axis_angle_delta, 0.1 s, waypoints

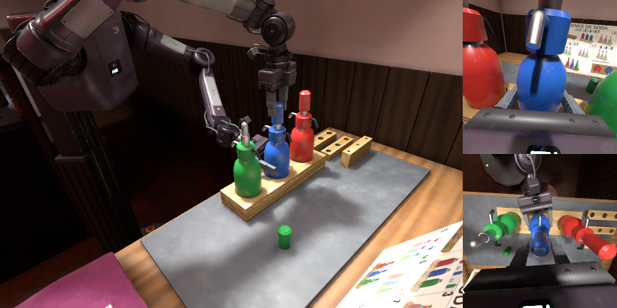R 617 -91 281, 0 0 -100, 59 80 0, 44. L 622 -93 103, 84 -51 -21, -52 -86 0, 78. Base. Camera 582 -803 585, -13 84 -53, 99 10 -8

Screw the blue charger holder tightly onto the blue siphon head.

right position: 0.1 0.0 0.0; rotation: -0.96 -0.20 0.19 0.5; gripper: 2.2
left position: 0.0 0.1 0.0; rotation: 0.17 0.81 -0.55 0.6; gripper: 6.2
base: 0.0 0.0 0.0
